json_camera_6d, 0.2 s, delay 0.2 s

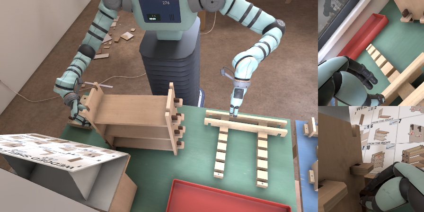R -268 57 856, 86 48 19, -20 64 -74, 4, tips 12 31 104, 17 47 105, 4 47 105. L 313 18 891, 16 57 81, 27 -81 52, 20, tips 13 -23 105, 18 -56 105, 4 -55 105. Base. Camera 1692, -15 -57 -81
{"right": {"position": [-0.268, 0.057, 0.856], "rotation": [0.477, -0.598, -0.645, -0.201, 0.640, -0.742], "gripper": 0.004, "thumb": [0.012, 0.031, 0.104], "index": [0.017, 0.047, 0.105], "middle": [0.004, 0.047, 0.105]}, "left": {"position": [0.313, 0.018, 0.891], "rotation": [-0.951, -0.135, 0.278, 0.267, -0.813, 0.517], "gripper": 0.020, "thumb": [0.013, -0.023, 0.105], "index": [0.018, -0.056, 0.105], "middle": [0.004, -0.055, 0.105]}, "base": [0.000, 0.000, 0.000]}

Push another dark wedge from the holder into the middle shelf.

{"right": {"position": [-0.264, 0.060, 0.858], "rotation": [0.481, -0.600, -0.639, -0.200, 0.635, -0.746], "gripper": 0.000, "thumb": [0.014, 0.042, 0.100], "index": [0.017, 0.039, 0.102], "middle": [0.004, 0.043, 0.103]}, "left": {"position": [0.313, 0.018, 0.891], "rotation": [-0.951, -0.136, 0.278, 0.267, -0.813, 0.517], "gripper": 0.019, "thumb": [0.013, -0.023, 0.104], "index": [0.018, -0.056, 0.105], "middle": [0.004, -0.055, 0.105]}, "base": [0.000, 0.000, 0.000]}
